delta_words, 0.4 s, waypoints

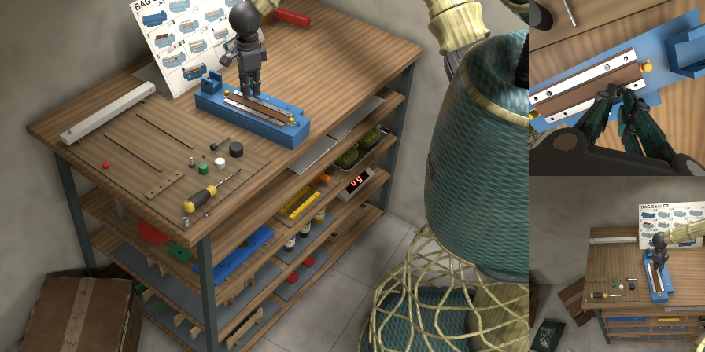R -34 1187 1563, 5 100 1, -27 0 96, 15. Base. Camera 1276, 0 70 71, 100 0 0

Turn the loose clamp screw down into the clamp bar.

R left 2 down 4 close 15 B500500500
